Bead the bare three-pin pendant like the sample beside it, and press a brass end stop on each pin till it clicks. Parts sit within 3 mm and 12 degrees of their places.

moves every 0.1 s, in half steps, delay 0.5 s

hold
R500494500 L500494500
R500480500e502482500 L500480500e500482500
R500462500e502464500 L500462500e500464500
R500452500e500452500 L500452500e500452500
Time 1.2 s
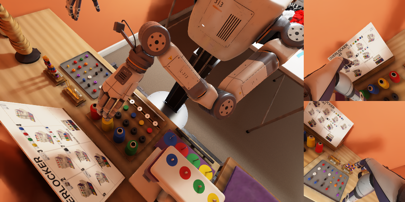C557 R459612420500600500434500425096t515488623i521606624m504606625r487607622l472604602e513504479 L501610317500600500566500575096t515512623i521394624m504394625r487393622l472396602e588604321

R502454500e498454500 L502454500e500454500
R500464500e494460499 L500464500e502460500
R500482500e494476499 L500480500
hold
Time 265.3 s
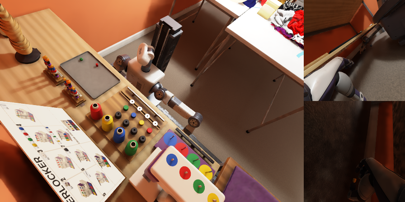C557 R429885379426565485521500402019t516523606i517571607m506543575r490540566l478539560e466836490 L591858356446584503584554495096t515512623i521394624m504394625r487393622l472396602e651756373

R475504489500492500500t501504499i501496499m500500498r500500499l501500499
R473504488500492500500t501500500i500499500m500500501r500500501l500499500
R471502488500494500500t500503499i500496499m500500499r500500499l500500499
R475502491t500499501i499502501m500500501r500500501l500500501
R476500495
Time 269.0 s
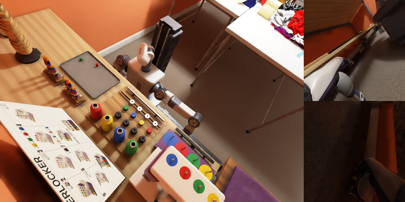C557 R420887375427565480527500404003t517533607i518558609m506543574r490540566l479539560e459832485 L591858356446584503584554495096t515512623i521394624m504394625r487393622l472396602e651756373

Rr500501498l500501498
Rm500500498
hold
hold
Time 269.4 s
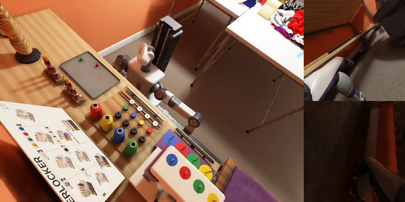C557 R420887375427565480527500404002t518533606i519558608m506543572r490540564l479539558e459832486 L591858356446584503584554495096t515512623i521394624m504394625r487393622l472396602e651756373

R502496502
R508492503t500502498r500500499l501500499
R515490506t500502499i501497499
R521492511i500498500
R522496513t500501500
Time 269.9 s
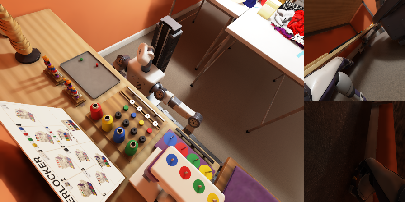C557 R420887375427565480527500404002t518533607i518557608m506543568r490541561l478540556e459832486 L591858356446584503584554495096t515512623i521394624m504394625r487393622l472396602e651756373

R519498511t500504501i500497501m500500506r500499506l500499505
hold
Rt499504501i500497500
Rt499504500
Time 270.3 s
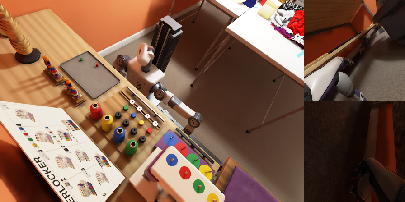C557 R422886376427565480527500404000t518535605i519555607m506543568r490541561l479540555e459833487 L591858356446584503584554495096t515512623i521394624m504394625r487393622l472396602e651756373

R500500500t500491500i499512500
Rt500486500i498518499
Rt500485502
Ri499508500
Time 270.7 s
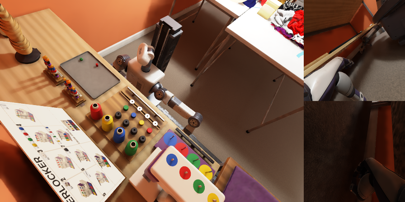C557 R425885378427565480527500404000t518538606i519552608m506543573r491540566l479539559e460834490 L591858356446584503584554495096t515512623i521394624m504394625r487393622l472396602e651756373

Rt500496499
hold
hold
hold
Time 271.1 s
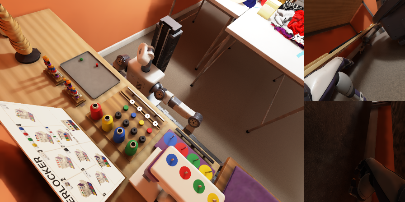C557 R425885378427565480527500404010t517529607i518566608m506543574r491540566l479539560e460834490 L591858356446584503584554495096t515512623i521394624m504394625r487393622l472396602e651756373

hold
Re510506499
Re523512497
Re531514498
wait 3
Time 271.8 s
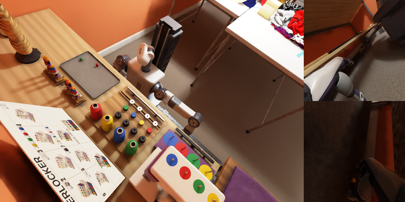C557 R425885378427565480527500404019t517523606i517570608m506543574r491540566l479539560e460834490 L591858356446584503584554495096t515512623i521394624m504394625r487393622l472396602e651756373

R498500500
R490502497
R483502494
R477504491
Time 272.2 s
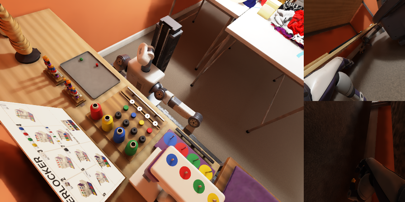C557 R425885377427565480527500404019t517523606i517570608m506543574r491540566l479539560e465836489 L591858356446584503584554495096t515512623i521394624m504394625r487393622l472396602e651756373

R473504492
R473502492
R476500495
R486500496
hold
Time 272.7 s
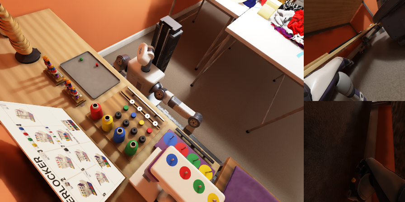C557 R423885377427565480527500404019t517523606i517570608m506543574r491540566l479539560e464835488 L591858356446584503584554495096t515512623i521394624m504394625r487393622l472396602e651756373

hold
hold
hold
hold
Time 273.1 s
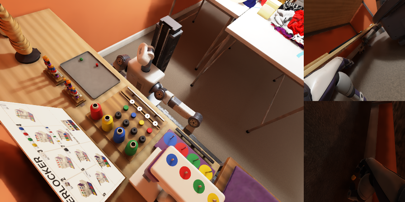C557 R418886375427565480527500404019t517523606i517570608m506543574r491540566l479539560e461833486 L591858356446584503584554495096t515512623i521394624m504394625r487393622l472396602e651756373

R502502500
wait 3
R500504502
R499506506
hold
R500502502
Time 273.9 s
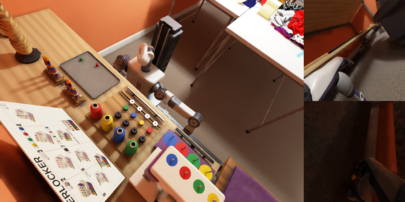C557 R418886375427565480527500404019t517523606i517570608m506543574r491540566l479539560e461833486 L591858356446584503584554495096t515512623i521394624m504394625r487393622l472396602e651756373

hold
hold
Rt500505500i500495500
hold
Ri500495500
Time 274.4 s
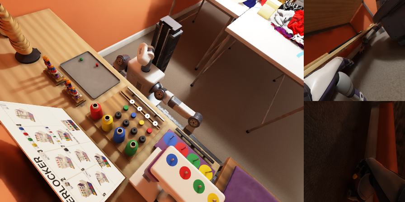C557 R418887376427565480527500404019t517523606i517570608m506543574r491540566l479539560e461834486 L591858356446584503584554495096t515512623i521394624m504394625r487393622l472396602e651756373

Ri501495500
Rt500501500i501495500
Rt500502500i500495500
Rt500503500i500495500
Rt500504500i500495500
Rt501504500i501495500
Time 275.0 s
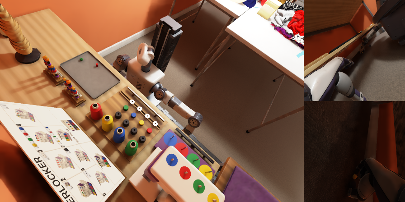C557 R418887376427565480527500404012t517528606i517566608m506543574r491540566l479539560e461834486 L591858356446584503584554495096t515512623i521394624m504394625r487393622l472396602e651756373

Rt500499500i500499499
Rt501501499i501497498m500500499r499501498l500500499
Rt500502498m500500497r500500497l500500497
Rt500503499r500500497
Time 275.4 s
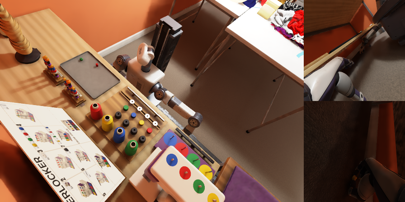C557 R418887376427565480527500404007t517530606i518560608m506543574r491540566l479539560e461834486 L591858356446584503584554495096t515512623i521394624m504394625r487393622l472396602e651756373

Rm500500497r500500497l500500497
Rm500500497l500501498
Rr500501498
hold
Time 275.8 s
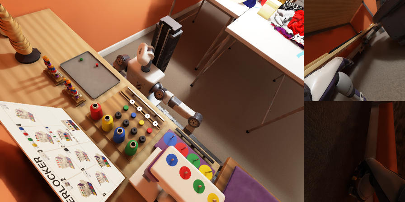C557 R418887376427565480527500404005t517531606i518558608m506543574r490540566l479539560e461834486 L591858356446584503584554495096t515512623i521394624m504394625r487393622l472396602e651756373

hold
hold
hold
R512496504
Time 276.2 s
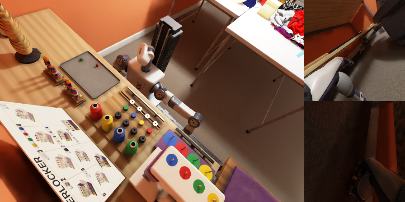C557 R418887376427565480527500404003t517532607i519558608m506543570r490540562l478539556e461834486 L591858356446584503584554495096t515512623i521394624m504394625r487393622l472396602e651756373

R523490507
R541490514
R548492519
R551496529
R545496538
R536498547
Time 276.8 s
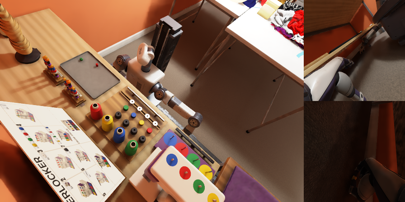C557 R418887376427565480527500404003t517532607i519558608m506543569r490541561l478540555e462834486 L591858356446584503584554495096t515512623i521394624m504394625r487393622l472396602e651756373

R531496551
R527496554
R527496554
R527496556
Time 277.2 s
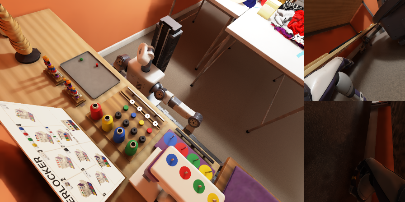C557 R427885380427565480527500404003t517533606i519558608m506543569r490541561l478540555e466837492 L591858356446584503584554495096t515512623i521394624m504394625r487393622l472396602e651756373

R525496552
R522498545
R517498535
R509500519
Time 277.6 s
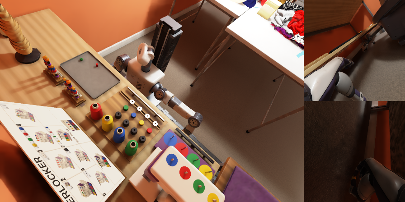C557 R433884388427565480527500404003t517533606i519558608m506543569r490541561l478540555e470838503 L591858356446584503584555495096t515512623i521394624m504394625r487393622l472396602e651756373

R503500508
hold
hold
hold
